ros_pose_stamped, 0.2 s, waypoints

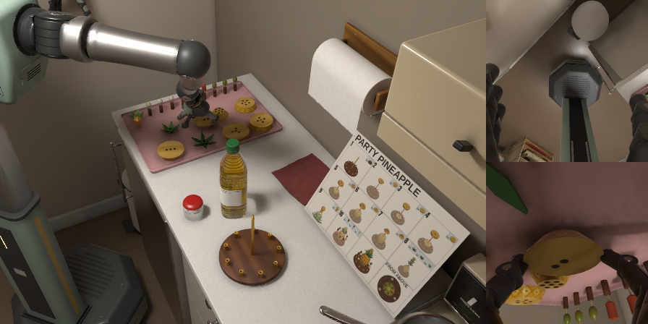R 460 -446 32, 48 2 -88, 5 100 5, 73, tips 0 -49 145, 23 91 138, 0 42 146, -23 91 138. L 570 124 308, 0 0 -100, 0 -100 0, 126, tips 0 76 145, 23 -74 147, 0 -74 147, -23 -74 147. Base. Camera -814 -1051 1113, 69 24 -68, 33 -94 0
right_pose: {position: {x: 0.4600, y: -0.4461, z: 0.0319}, orientation: {x: 0.030, y: 0.969, z: 0.018, w: 0.246}}
right_gripper: {position: 0.0727}
right_thumb: {thumb_x: 0.0000, thumb_y: -0.0488, thumb_z: 0.1451}
right_index: {index_x: 0.0230, index_y: 0.0908, index_z: 0.1385}
right_middle: {middle_x: 0.0000, middle_y: 0.0417, middle_z: 0.1465}
right_ring: {ring_x: -0.0230, ring_y: 0.0908, ring_z: 0.1385}
left_pose: {position: {x: 0.5701, y: 0.1243, z: 0.3082}, orientation: {x: -1.000, y: 0.000, z: 0.001, w: 0.001}}
left_gripper: {position: 0.1261}
left_thumb: {thumb_x: 0.0000, thumb_y: 0.0758, thumb_z: 0.1449}
left_index: {index_x: 0.0230, index_y: -0.0741, index_z: 0.1465}
left_middle: {middle_x: 0.0000, middle_y: -0.0741, middle_z: 0.1465}
left_ring: {ring_x: -0.0230, ring_y: -0.0741, ring_z: 0.1465}
base: {forward: 0.0000, left: 0.0000, turn_left: 0.000}

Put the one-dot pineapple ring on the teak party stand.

right_pose: {position: {x: 0.4554, y: -0.4536, z: 0.0613}, orientation: {x: 0.043, y: 0.968, z: 0.015, w: 0.246}}
right_gripper: {position: 0.0580}
right_thumb: {thumb_x: 0.0000, thumb_y: -0.0440, thumb_z: 0.1450}
right_index: {index_x: 0.0230, index_y: 0.0904, index_z: 0.1387}
right_middle: {middle_x: 0.0000, middle_y: 0.0344, middle_z: 0.1458}
right_ring: {ring_x: -0.0230, ring_y: 0.0904, ring_z: 0.1387}
left_pose: {position: {x: 0.5699, y: 0.1245, z: 0.3083}, orientation: {x: -1.000, y: 0.000, z: 0.000, w: 0.000}}
base: {forward: -0.0001, left: 0.0000, turn_left: 0.000}
